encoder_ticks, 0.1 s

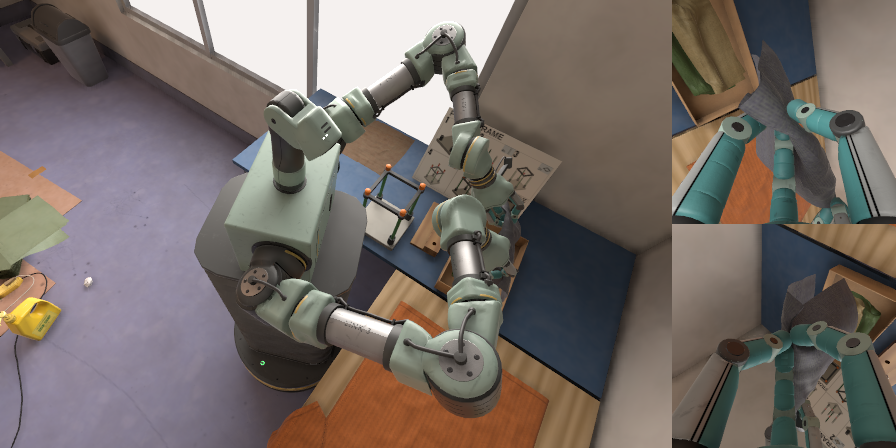R joints 117 20 -97 119 -143 102 108, 532 -21 1188, 70 5 -71, -57 63 -52, 2, tips 0 -1 145, 12 8 144, -11 7 144. L joints 129 37 -119 124 86 -72 -65, 555 141 1169, 69 -10 -71, 72 3 70, 1, tips 0 12 148, 4 -4 149, -6 -4 148. Torso joints 409. Base. Camera 182 -427 1875, -6 53 -85, 97 22 7
3381,2272,948,3403,417,3210,3282,2,0,-1,145,12,8,144,-11,7,144,3519,2466,697,3464,3032,1227,1312,1,0,12,148,4,-4,149,-6,-4,148,409,0,0,2048

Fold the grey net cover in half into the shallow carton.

3384,2273,949,3408,417,3213,3285,0,0,3,143,8,5,142,-8,5,143,3522,2467,698,3469,3032,1225,1316,6,0,-3,140,-15,8,136,11,7,136,409,0,0,2048
